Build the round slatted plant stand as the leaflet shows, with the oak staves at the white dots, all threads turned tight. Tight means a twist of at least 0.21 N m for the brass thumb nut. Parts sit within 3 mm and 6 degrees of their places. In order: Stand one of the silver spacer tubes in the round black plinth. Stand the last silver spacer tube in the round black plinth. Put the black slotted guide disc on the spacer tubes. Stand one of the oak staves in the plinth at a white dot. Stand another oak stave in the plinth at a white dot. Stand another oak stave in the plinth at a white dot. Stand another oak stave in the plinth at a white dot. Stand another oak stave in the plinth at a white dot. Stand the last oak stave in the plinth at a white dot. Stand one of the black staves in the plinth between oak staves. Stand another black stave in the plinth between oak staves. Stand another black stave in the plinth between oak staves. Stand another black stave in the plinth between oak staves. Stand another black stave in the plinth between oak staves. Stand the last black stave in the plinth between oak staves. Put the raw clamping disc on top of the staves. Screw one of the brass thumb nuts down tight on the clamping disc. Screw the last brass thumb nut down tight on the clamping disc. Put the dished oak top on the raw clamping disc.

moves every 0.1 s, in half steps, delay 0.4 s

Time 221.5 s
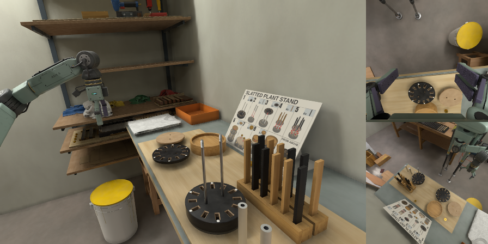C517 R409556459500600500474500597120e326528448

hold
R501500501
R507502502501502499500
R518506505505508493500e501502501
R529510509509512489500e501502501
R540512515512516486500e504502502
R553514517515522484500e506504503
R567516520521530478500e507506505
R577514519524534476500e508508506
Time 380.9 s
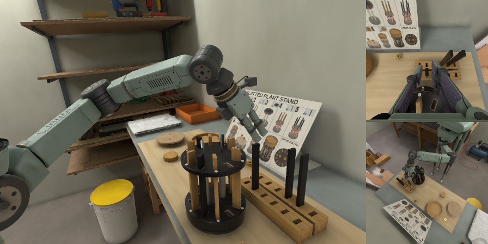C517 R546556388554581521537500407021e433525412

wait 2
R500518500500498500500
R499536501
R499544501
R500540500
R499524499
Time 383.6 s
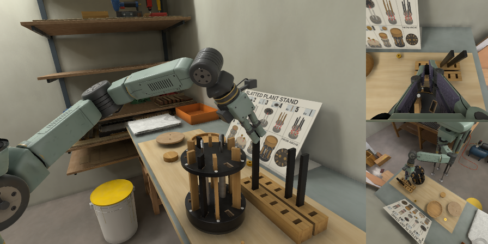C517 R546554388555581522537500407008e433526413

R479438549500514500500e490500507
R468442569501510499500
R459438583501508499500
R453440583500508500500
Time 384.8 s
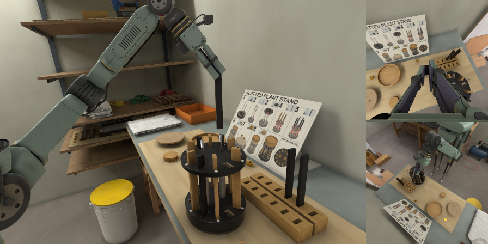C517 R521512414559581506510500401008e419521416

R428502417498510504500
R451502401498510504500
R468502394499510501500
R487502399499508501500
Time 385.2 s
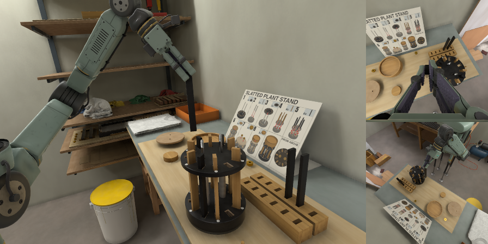C517 R499511408560580503504500400008e401525421

R510504421499506501500
R533506444499504501500
R545506472e546494494
R544504489e545502497
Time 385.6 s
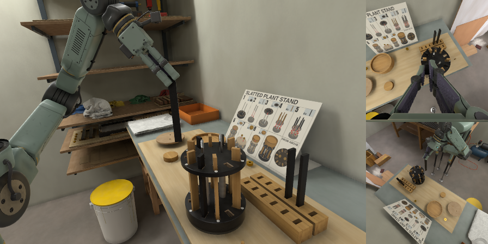C517 R489511389559581499498501400008e395524422

R527502497
hold
hold
hold
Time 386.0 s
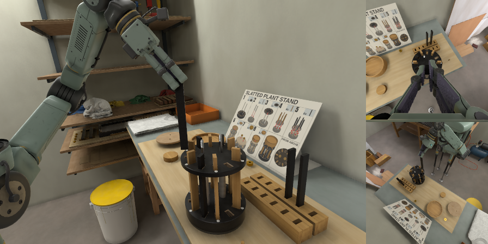C517 R495512379558581497496500400008e402521420

hold
hold
hold
R496512501500502500500
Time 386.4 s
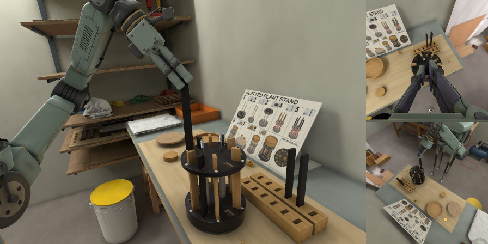C517 R498512378559581497496500400008e405521419

R491522502
R491526502
R497522500
R500522497
R500526500
R499536501
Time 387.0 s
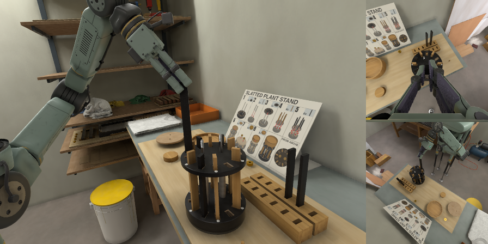C517 R497515379559581497495500400008e404523420

R500550500
R500562500
R500568500
R500572500
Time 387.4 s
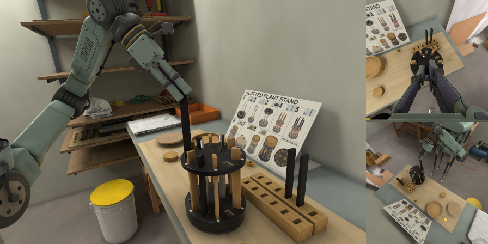C517 R496520379559581497495500400008e403526422

R500574500
R500576500
R500570500
R500566500
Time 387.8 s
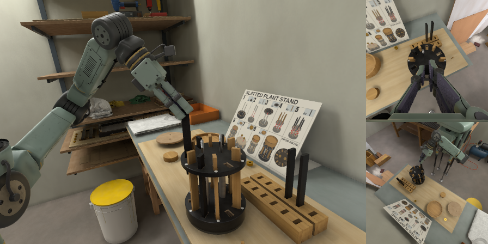C517 R496533379559581497495500400008e400533425

R500560500
R500548500
R500536500500500500510e498532504
R500520500500500500509e501518501
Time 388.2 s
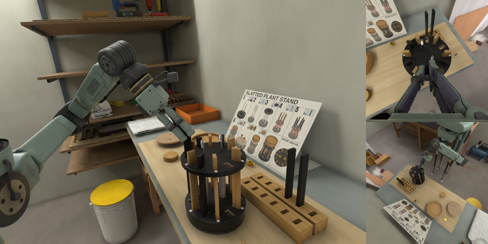C517 R496548379559581497495500400008e397542427

hold
hold
hold
hold
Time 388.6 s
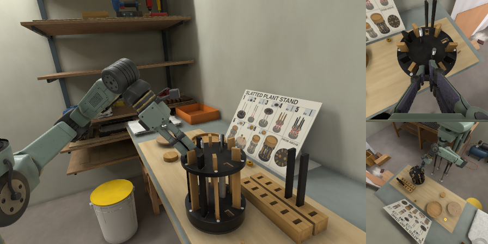C517 R496558379559581497495500400011e396549428

R500478500
R501456501500500500504
R511444498499498499500
R526448496500496497500
R553446490500492497500
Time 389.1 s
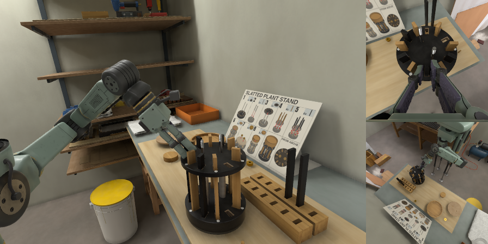C517 R496558379559581497495500400017e396550428

R574446487500486494500
R593446483500484494500
R601452484502482493500
R601464484502482493500
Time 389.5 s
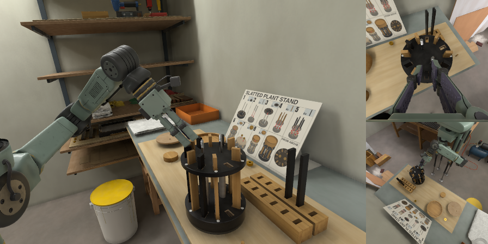C517 R499548378559580497496500400021e399543427

R594476485500484492500
R576488488500488494500
R556496490500492494500
R549500491500492494500
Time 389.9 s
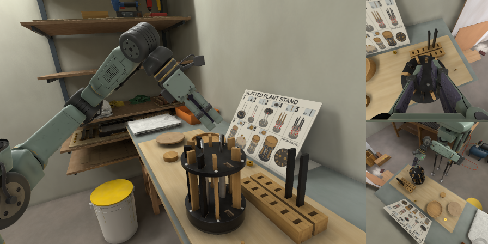C517 R516537375561579504507500400021e414530421

R557506491502490496500
R576518488502488496500e558500469
R591530485502484493500
R599548484502482493500
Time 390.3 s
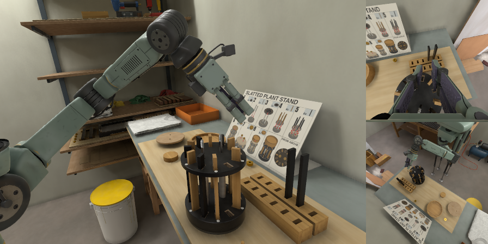C517 R532534373563577510516500401021e427524415

R594560485503482492500
R586568484503484492500
R576568488502486493500
R551558491500490494500
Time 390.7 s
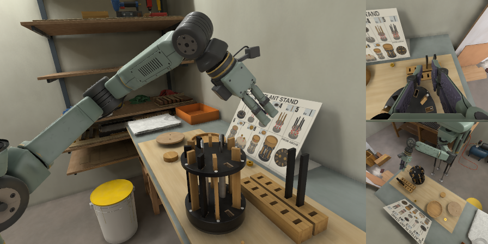C517 R547537370564575516524500403021e438523408

R529546496500494497500
R510524499
hold
hold
